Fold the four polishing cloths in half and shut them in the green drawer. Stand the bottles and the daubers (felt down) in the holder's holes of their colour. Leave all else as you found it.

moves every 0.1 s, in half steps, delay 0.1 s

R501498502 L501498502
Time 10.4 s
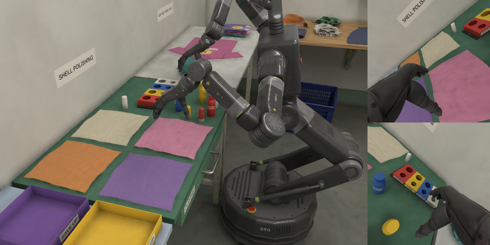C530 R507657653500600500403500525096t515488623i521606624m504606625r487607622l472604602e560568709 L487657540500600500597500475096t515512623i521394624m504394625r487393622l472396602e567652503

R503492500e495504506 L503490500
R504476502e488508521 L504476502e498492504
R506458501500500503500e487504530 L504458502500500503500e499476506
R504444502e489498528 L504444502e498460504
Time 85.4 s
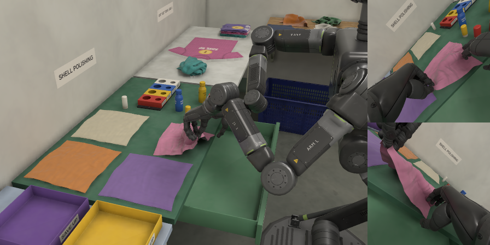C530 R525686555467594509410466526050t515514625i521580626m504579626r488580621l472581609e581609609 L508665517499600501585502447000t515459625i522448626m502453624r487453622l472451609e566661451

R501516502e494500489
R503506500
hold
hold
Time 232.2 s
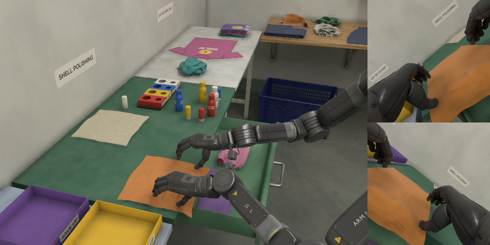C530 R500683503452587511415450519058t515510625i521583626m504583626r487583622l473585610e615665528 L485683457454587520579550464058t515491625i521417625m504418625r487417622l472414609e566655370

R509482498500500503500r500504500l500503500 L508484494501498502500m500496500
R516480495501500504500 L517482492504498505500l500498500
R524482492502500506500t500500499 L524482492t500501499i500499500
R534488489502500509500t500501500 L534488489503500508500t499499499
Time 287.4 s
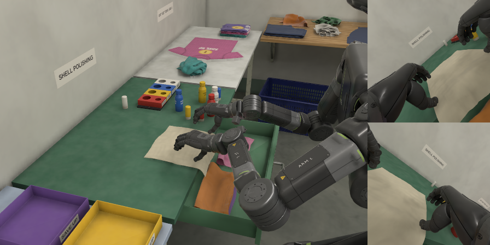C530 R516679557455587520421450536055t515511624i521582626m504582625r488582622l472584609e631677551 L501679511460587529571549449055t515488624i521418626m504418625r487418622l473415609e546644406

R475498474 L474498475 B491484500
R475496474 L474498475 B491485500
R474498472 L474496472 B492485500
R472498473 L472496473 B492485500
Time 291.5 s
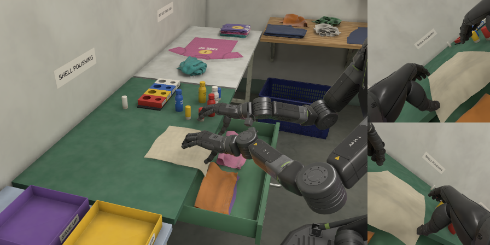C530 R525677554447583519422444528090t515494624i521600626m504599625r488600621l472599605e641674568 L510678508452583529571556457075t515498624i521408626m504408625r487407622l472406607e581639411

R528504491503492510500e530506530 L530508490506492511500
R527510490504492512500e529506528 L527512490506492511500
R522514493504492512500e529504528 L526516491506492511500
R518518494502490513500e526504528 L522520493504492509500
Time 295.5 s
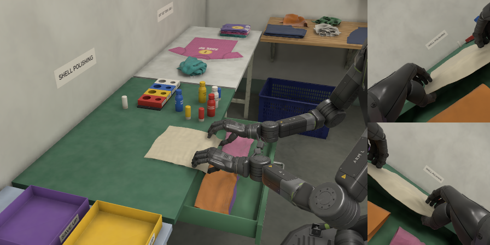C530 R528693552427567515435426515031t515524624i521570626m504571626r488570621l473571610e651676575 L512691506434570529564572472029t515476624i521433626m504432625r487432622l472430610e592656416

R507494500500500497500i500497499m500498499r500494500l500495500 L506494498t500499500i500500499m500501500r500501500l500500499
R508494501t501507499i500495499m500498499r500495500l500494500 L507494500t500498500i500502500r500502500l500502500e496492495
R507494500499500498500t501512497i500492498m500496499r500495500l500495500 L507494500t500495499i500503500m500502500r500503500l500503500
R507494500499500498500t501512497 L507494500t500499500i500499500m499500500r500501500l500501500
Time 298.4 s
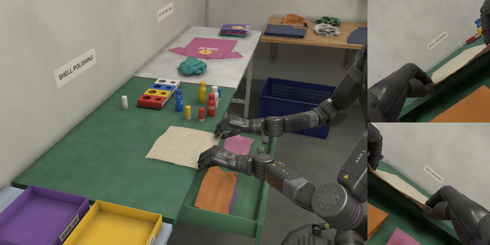C530 R532688552429569515432428515000t515540626i522552626m504550626r487548622l473549610e653676577 L515688504434570529564572472000t516460626i522447626m504448627r487452622l472451610e592654413

Rt502518493i498489496m501496497 Lt500488496i499507498m500504498
Rt502517494 Lt501482494i498509497m501505497
Lt501482494i499510496
hold
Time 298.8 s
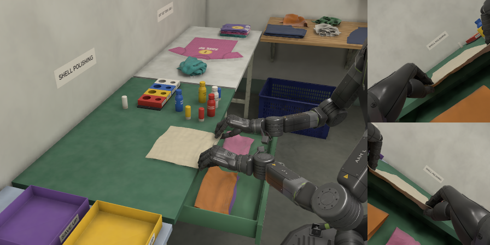C530 R532688552429569515432428515000t515541625i522551626m504551626r487547622l473549610e653676577 L515688504434570529564572472000t516459626i521447626m504449626r487453622l472451610e592654413

hold
hold
hold
R503492500499500498500 L503492500499500498500
R503484500499500496500 L506486501498500497500
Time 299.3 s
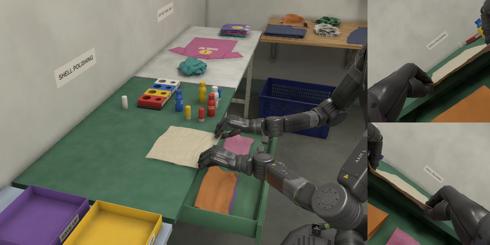C530 R532688552430569515432428515000t515541625i522551626m504551626r487547622l473549610e653676577 L515688504434570529564572472000t516458625i522446626m504448627r487453622l472451610e592654413

R503476500498500494500 L506476501496500495500
R506472501500500493500 L507472500498500494500
R507466500498500491500 L507466500497500492500
R506464498498500491500 L507464500496500491500
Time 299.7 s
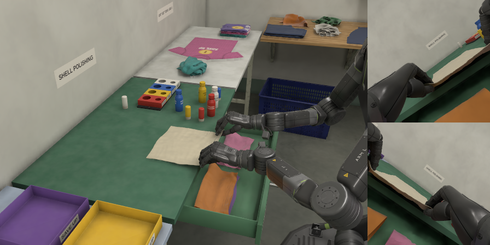C530 R533683552433573515429432515000t515541625i522551626m504551626r487547622l473549610e652675579 L516683504437573528567569471000t516458625i522446626m504448627r487453622l472451610e591651411

R506462498498500491500 L507462500496500491500
R506464498497500490500 L507464500496500491500
R507462500497500490500 L509464498496500491500
R507462500498500491500 L508462501497502492500e483470490
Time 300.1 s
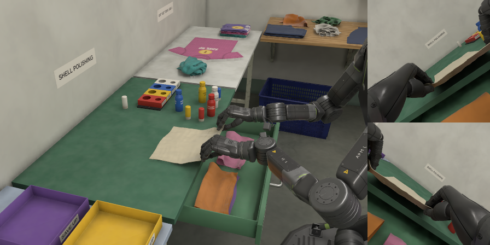C530 R534677551438577514424437517000t515541625i522552626m504551626r487547622l473549610e648673581 L517677504442577525571563469000t516458625i522446626m504448627r487453622l472451610e588646409

R506462501498500491500 L507462500497500492500
R504462499498500491500e477486512 L507462500496500491500
R504464499497500490500 L507464500496500491500
R506466501498500491500 L507464500496500491500
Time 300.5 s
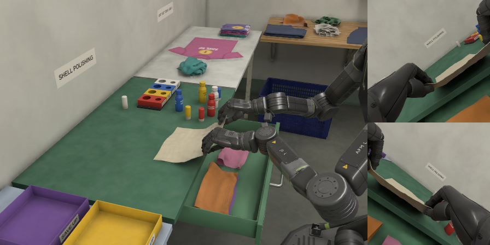C530 R535670551443581513421442517000t515541625i522552626m504551626r487547622l473549610e644671582 L518670503447581524574558467000t516458625i522446626m504448627r487453622l472451610e584641408

R506476501498500494500 L506476501
hold
hold
hold
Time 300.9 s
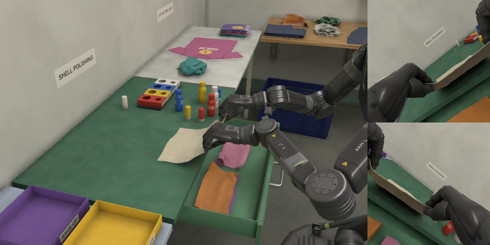C530 R535667551445583512419444518000t515541625i522552626m504551626r487547622l473549610e643670583 L519667503449583523576556467000t516458625i522446626m504448627r487453622l472451610e583639408

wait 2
R501484502499500496500 L503484500498500497500
R504470502498500494500 L504470502497500492500
R504460502498500491500 L504460502496500491500
R504464502497500490500 L507462502496500491500
R504462502497500490500 L506460501496500491500
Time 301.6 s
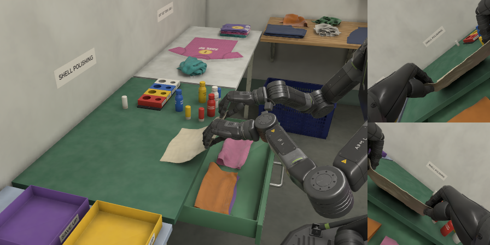C530 R536662551449585511417448518000t515541625i522552626m504551626r487547622l473549610e638668583 L520663503453586521578552466000t516458625i522446626m504448627r487453622l472451610e581636408

R504462502498500491500e466474518 L504460502496500491500
R505462504498500491500e462466529 L504462502496500491500
R504462505497500490500e464468525 L505462504497500492500e482472503
R505462504497500490500e468476507 L505462504497500492500
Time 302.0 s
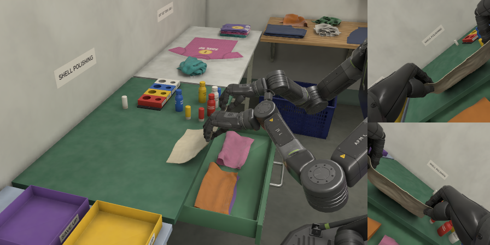C530 R536656551455589510413454519000t515541625i522552626m504551626r487547622l473549610e632663586 L520656503458589519581546464000t516458625i522446626m504448627r487453622l472451610e578631409

R504462502497500490500e472480499 L506462501496500491500
R506462501498500491500e472478499 L507462502496500491500
R507462502498500491500e470470510 L508462504496500491500
R511464504498500491500e471464522 L511464504496500491500
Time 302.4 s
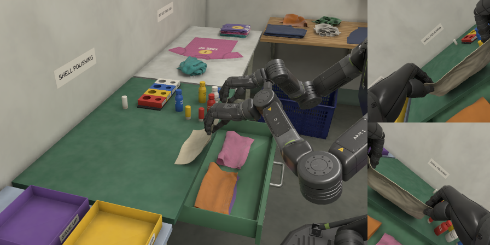C530 R537649551461592509411460519000t515541625i522552626m504551626r487547622l473549610e626658587 L521649504463592516584540463000t516458625i522446626m504448627r487453622l472451610e575626410

R512466506497500490500e473466520 L514464505496500491500
R516468505497500490500 L518466507497500492500
R516468505498500491500 L519468506497500492500
R519468506498500491500 L519468506497500492500
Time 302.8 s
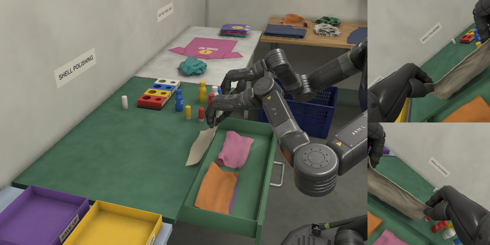C530 R540643552467594507408466520000t515541625i522552626m504551626r487547622l473549610e622653589 L524643504469594514586534462000t516458625i522446626m504448627r487453622l472451610e572623412

R519468506498500491500 L519470506496500491500
R520468507497500492500 L520470507496500491500
R519470508497500492500 L522470509495500494500
R520474510498500491500 L523472510495500494500
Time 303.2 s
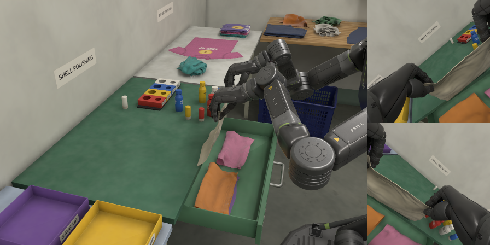C530 R543637553472596506406471521000t515541625i522552626m504551626r487547622l473549610e619650589 L527638505474596512588528462000t516458625i522446626m504448627r487453622l472451610e570620415

R521476512498500491500 L521476512497500492500
R522482516 L522482516
R523488520500500497500 L522488519
R524494525 L522492523499500498500
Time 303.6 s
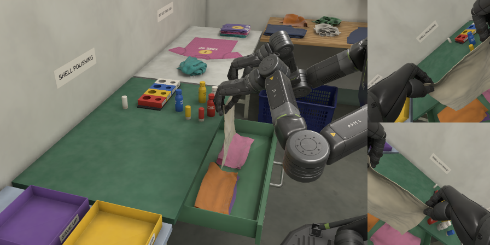C530 R547634555476597505405476521000t515542625i522552626m504551626r487547622l473549610e618648590 L531634508478597510589524461000t516458625i522446626m504448627r487453622l472451610e568618418

R524496525 L525496526
R523498528499500498500 L525498526
R523500528 L525500526
R523500528 L523498528499500498500
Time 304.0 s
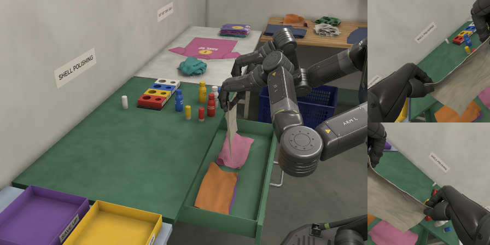C530 R551633560477597505405477521000t515542625i522552626m504551626r487547622l473549610e621649594 L536633512479597509589523461000t516458625i522446626m504448627r487453622l472451610e566618424

R525500526 L523500528
R525500526 L523500528
R526500528500500497500 L525500526
R523500528 L525498526e492496529
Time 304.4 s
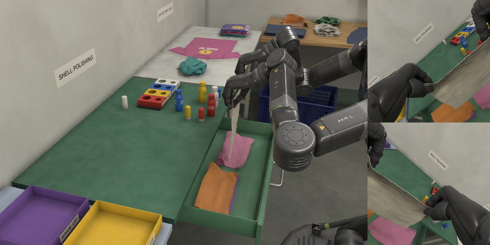C530 R555634565478597505405477521000t515542625i522552626m504551626r487547622l473549610e625650598 L540634518479597509589522461000t516458625i522446626m504448627r487453622l472451610e564619430

R523498528 L523498528e492494529
R523500528 L523500528499500498500
R525500526 L525502526
R525500526499500498500 L525500526
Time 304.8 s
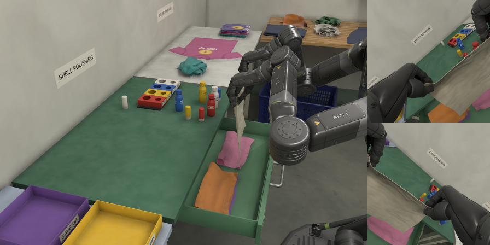C530 R560634571479598505405478521000t515542625i522552626m504551626r487547622l473549610e629651601 L544634523480598509589522461000t516458625i522446626m504448627r487453622l472451610e562618436

R524500525 L525498526
R522500526 L524500525
R522502523 L522502523
R524506522 L522506523499500498500
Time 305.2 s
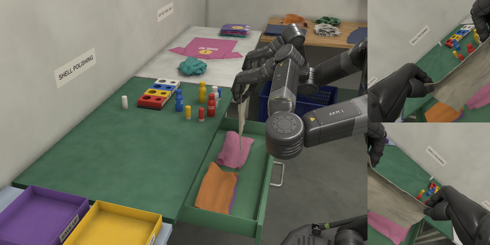C530 R564634576479598504404479521000t515542625i522552626m504551626r487547622l473549610e634652605 L549634528480598508589522461000t516458625i522446626m504448627r487453622l472451610e562619442

R524508519 L523510520
R523512518 L523514518
R524516515 L522516513
R522520513 L524520512
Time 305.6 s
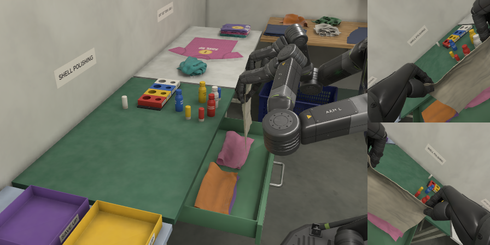C530 R568637580479598504404479521000t515542625i522552626m504551626r487547622l473549610e640654607 L553637532481598508590521461000t516458625i522446626m504448627r487453622l472451610e562621447

R521520512 L523520510
R520520510 L522520509
R519516508 L519516508
R515512504 L515512506
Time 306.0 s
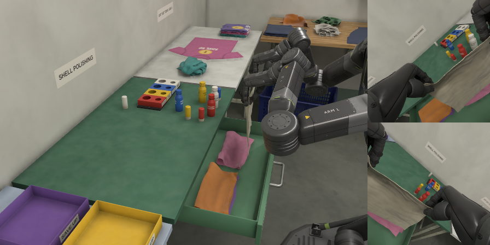C530 R572641582479598504404479521000t515542625i522552626m504551626r487547622l473549610e647657608 L557641534481598508590521461000t516458625i522446626m504448627r487453622l472451610e562623450

R512508503 L511508504
hold
hold
hold
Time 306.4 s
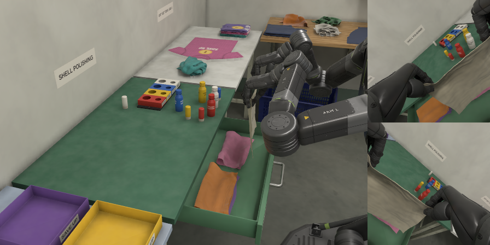C530 R574643583479598504404479521000t515542625i522552626m504551626r487547622l473549610e650658609 L558643536481598508590521461000t516458625i522446626m504448627r487453622l472451610e563624451

hold
hold
R500498497 L502498496
R501498494
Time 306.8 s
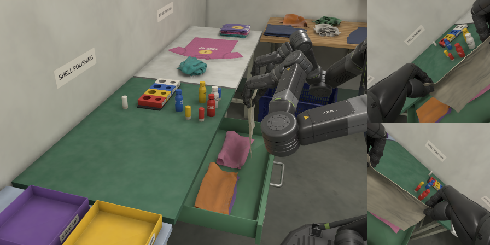C530 R574643583479598504404479521000t515542625i522552626m504551626r487547622l473549610e650658609 L558643535481598508590521461000t516458625i522446626m504448627r487453622l472451610e563624451

hold
L500498497
hold
hold
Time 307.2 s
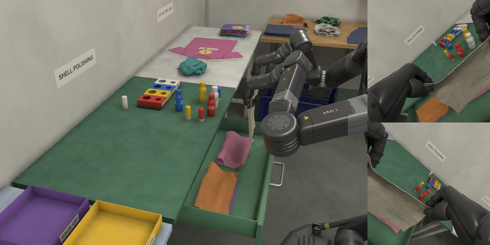C530 R574643583479598504404479521000t515542625i522552626m504551626r487547622l473549610e649658609 L558643535481598508590521461000t516458625i522446626m504448627r487453622l472451610e563624451

hold
hold
hold
hold
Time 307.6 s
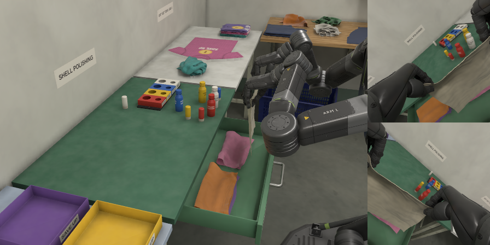C530 R574643583479598504404479521000t515542625i522552626m504551626r487547622l473549610e649658609 L558643535481598508590521461000t516458625i522446626m504448627r487453622l472451610e563624451

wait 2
R503502498 L500504497
R505508496 L500510497
R508516494 L498518497502500499500e502504489
R510522493 L496522498
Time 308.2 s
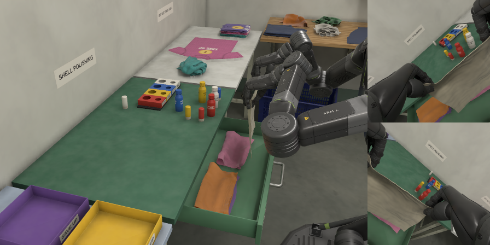C530 R574644582479598504404479521000t515542625i522552626m504551626r487547622l473549610e651659608 L558644535481598508590521461000t516458625i522446626m504448627r487453622l472451610e563625450

R509528496502500499500 L494526499
R505530496 L494528499
R500530497e524508502 L492528499
R496530498 L487526500
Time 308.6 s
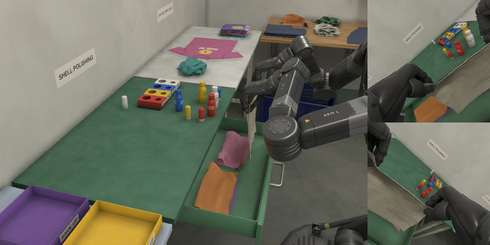C530 R575650582480598505404479521000t515542625i522552626m504551626r487547622l473549610e656661608 L557650535482598508590520461000t516458625i522446626m504448627r487453622l472451610e564627448

R493528500 L486526501
R488526504 L485526504501502502500
R484524505 L484524505
R481524504 L481522504
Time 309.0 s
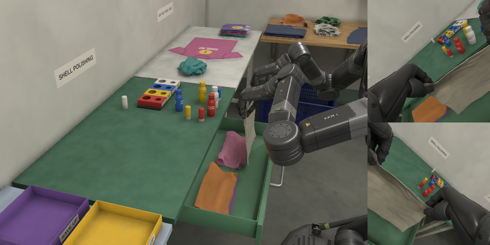C530 R573656582480598505404479521000t515542625i522552626m504551626r487547622l473549610e659662607 L554655536481598509589521460000t516458625i522446626m504448627r487453622l472451610e565630447

R479522506 L478520504
R476520505 L478520504
R476520505 L479520506
R475520506 L479522506
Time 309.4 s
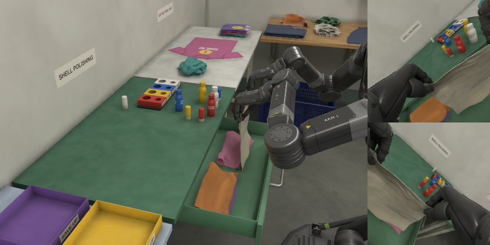C530 R569660584480598505404480521000t515542625i522552626m504551626r487547622l473549610e659663606 L550660537481598509589521460000t516458625i522446626m504448627r487453622l472451610e565631446

R476518508 L479522506
R476518508 L479520506e500500500
R476520505 L481520504
R476520505 L481520504
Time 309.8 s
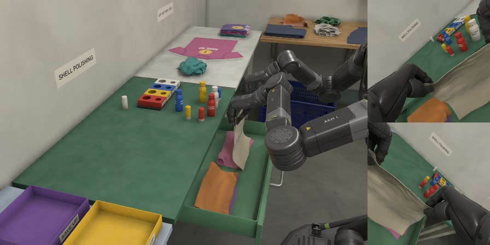C530 R564665585480598505404480520000t515542625i522552626m504551626r487547622l473549610e658663605 L545664539481598509589521460000t516458625i522446626m504448627r487453622l472451610e566632446

R476520505 L481522504
R478520507 L481522504
R478522507 L481522504
R478520507 L481522504
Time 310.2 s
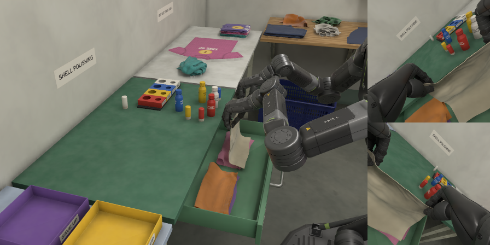C530 R559669587480598505404480520000t515542625i522552626m504551626r487547622l473549610e657664604 L541669540481598509589521460000t516458625i522446626m504448627r487453622l472451610e566634446

R478520507 L482522506
R479522506 L482522506
R479522506500500503500 L484524505
R479522506 L484524505501500502500
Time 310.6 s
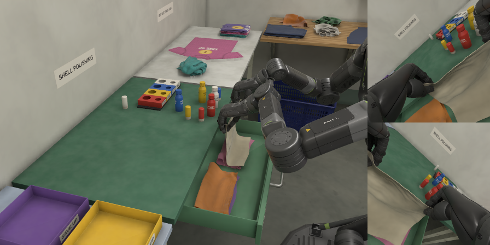C530 R554674588480598505404480521000t515542625i522552626m504551626r487547622l473549610e656665603 L537674541481598509589521460000t516458625i522446626m504448627r487453622l472451610e567635447

R479524506 L482524503
R481524504 L481522504
R481520504501500502500 L482520503501500502500e501502504
R484516505 L487518502e499500506
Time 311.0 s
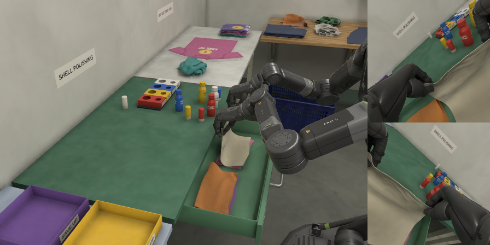C530 R550679590479598504404479520000t515542625i522552626m504551626r487547622l473549610e654665602 L534679543480598509589522460000t516458625i522446626m504448627r487453622l472451610e568637448

R488512504 L490512503
R492508503 L494508502
R497502500
hold
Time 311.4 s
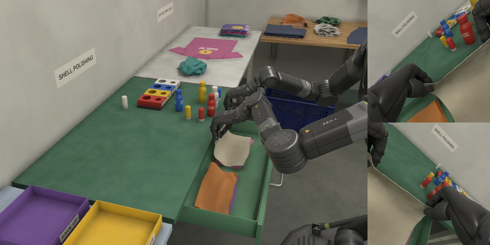C530 R548681591479598505405478520000t515542625i522552626m504551626r487547622l473549610e654665601 L531682543480598509589522460000t516458625i522446626m504448627r487453622l472451610e568637449

L502498499
hold
hold
R503502498501500502500 L505502496501498502500
R508508497501502504500 L511506494502498503500
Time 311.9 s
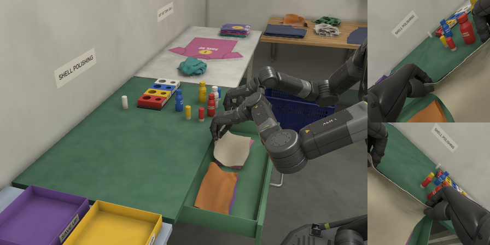C530 R548682591478597505405478520000t515542625i522552626m504551626r487547622l473549610e654666601 L531682543480597510589523461000t516458625i522446626m504448627r487453622l472451610e568637449

R514514495 L518512494501500504500
R520516493500500507500 L521514492502500506500
R522520493500500507500 L524518492502500506500
R525524494502500509500 L524520492503498508500
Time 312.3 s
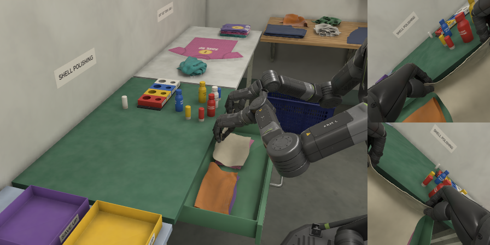C530 R551685590474597505406474521000t515542625i522552626m504551626r487547622l473549610e660668600 L535685542476596511588526461000t516458625i522446626m504448627r487453622l472451610e570640447

R524524495503500508500 L526524491503498508500
R524524492503500508500 L526522491503500508500
R522524493502500509500 L526522491503500508500
R524524492502500509500 L524522492503500508500
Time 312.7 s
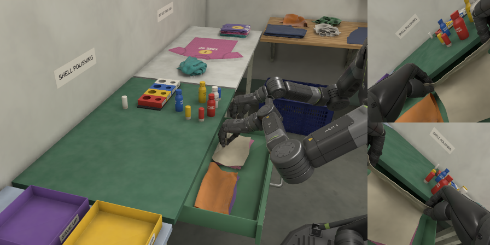C530 R555690589469595507407469521000t515542625i522552626m504551626r487547622l473549610e667670598 L539689541471595513587532462000t516458625i522446626m504448627r487453622l472451610e572645446

R522524493502500509500 L526524491503500508500
R521524492502500509500 L524524492503500508500e512516493
R521526492502500509500 L524524492503500508500e512514493
R520526493502500506500 L522524493503500508500
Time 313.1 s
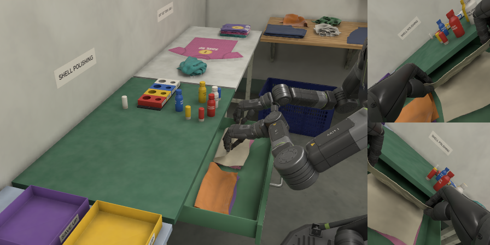C530 R559695587464593508409463520000t515542625i522552626m504551626r487547622l473549610e675672595 L544694540466593515585537463000t516458625i522446626m504448627r487453622l472451610e575648444

R519528496502500506500 L520526493502500506500
R516528495502500506500 L518528494502500506500
R516530495502500506500 L518528494504500505500
R515530494501500504500 L518528494504500505500
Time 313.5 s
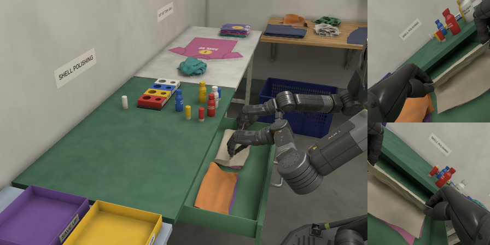C530 R562701587460591509411459520000t515542625i522552626m504551626r487547622l473549610e680673592 L547700539463591516584541464000t516458625i522446626m504448627r487453622l472451610e578652443

R515528494501500504500 L515526494502500506500
R514522495501500504500 L512522496
R510516497 L510516497
R506512498501500502500 L508512497501500502500
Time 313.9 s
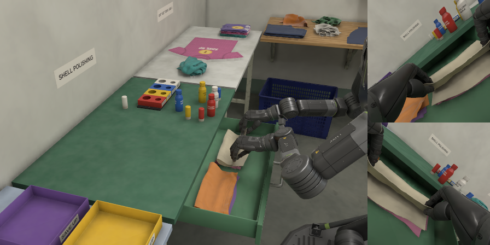C530 R564706586458590509412457519000t515542625i522552626m504551626r487547622l473549610e684674588 L550704538460590517583543464000t516458625i522446626m504448627r487453622l472451610e581655443

R502506499501500502500
R502502499
hold
hold
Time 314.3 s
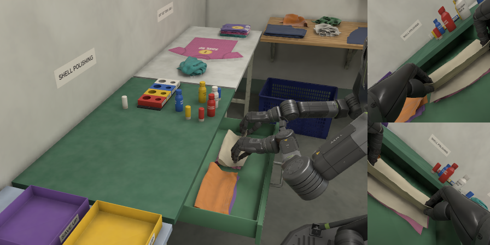C530 R565707586457590510412456519000t515542625i522552626m504551626r487547622l473549610e685675588 L550705538460590517582544464000t516458625i522446626m504448627r487453622l472451610e582656443

hold
hold
hold
R497498500 L498500501
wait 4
R502494499i498490496m500496498 L500494497i499510497
R504492499t501506497i499498499m499504499r499508501l498506501 L502490499t500494498i499502499m500498499r499492501l498494501e492494499
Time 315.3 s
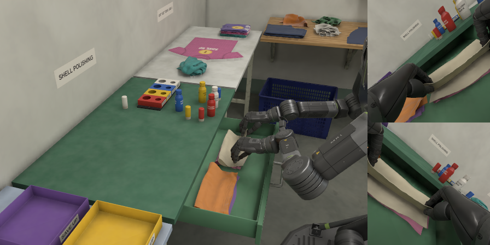C530 R564707586457590510412456519000t515542625i522552626m504551626r487547622l473549610e684675588 L550705538460590517582544464000t516458625i522446626m504448627r487453622l472451610e582656443

R506490498t500487500i500515502m500513500r499519501l497521502 L503488498t499513500i500483501m500488499r499479502l498482502e492492499
R506490498t501474499i500525499m500523500r500529500l499529500 L503488498t499525499i499476499m500476500r500471500l500470500
R506488498t501472500i499524499r500521500l501524499 L502488496t500528499i500477499m500480500r500480499
R506490498t500482500m500515500r501510499l502513498 L502488499t500518499i500486498m500485499r501491498l502486498
